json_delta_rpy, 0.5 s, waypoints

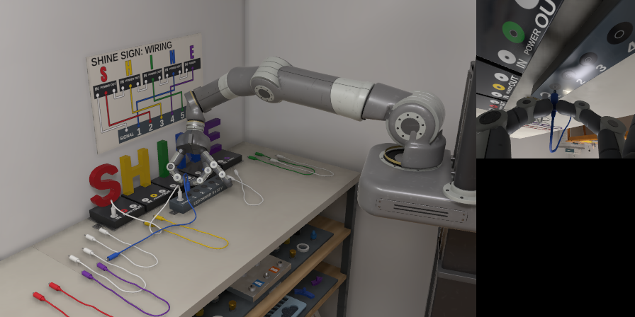R 723 -115 68, -10 56 -82, -97 -22 -3, 4, tips 0 -17 159, 30 126 155, 0 11 163, -30 128 153. Base. Camera 57 1248 804, 31 -86 -40, -94 -34 -1

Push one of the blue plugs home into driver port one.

{"arm": {"position": {"x": 0.0, "y": 0.0, "z": -13.7}, "grip": 0.00, "thumb": {"thumb_x": 0.0, "thumb_y": 24.9, "thumb_z": -18.3}, "index": {"index_x": 0.0, "index_y": -0.6, "index_z": 0.5}, "middle": {"middle_x": 0.0, "middle_y": -37.4, "middle_z": -32.5}, "ring": {"ring_x": 0.0, "ring_y": 0.1, "ring_z": -0.7}}}
